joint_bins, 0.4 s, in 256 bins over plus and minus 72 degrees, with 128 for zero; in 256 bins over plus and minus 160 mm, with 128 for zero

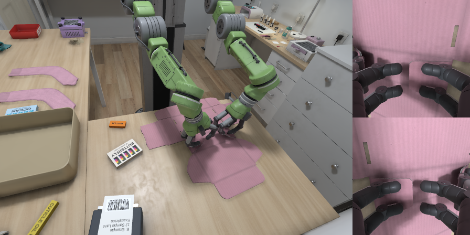R joints -5 31 26 28 54 -103 -59, 623 -58 26, -2 37 -93, -6 93 37, 25, tips 18 -21 131, 18 20 131, -18 20 131, -18 -20 131. L joints -7 23 37 25 52 -98 -52, 616 43 26, 2 -38 -93, -7 92 -38, 25, tips 18 21 132, 18 -20 130, -18 -20 130, -18 20 131. Torso joints 742. Base. Camera 972 -339 566, -63 30 -71, 35 93 8

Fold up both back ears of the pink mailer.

128 124 133 137 131 115 137 49 128 128 128 128 128 128 128 128 128 128 128 128 128 123 138 130 129 118 135 52 128 128 127 128 128 128 128 128 128 128 128 128 129 128 128 128
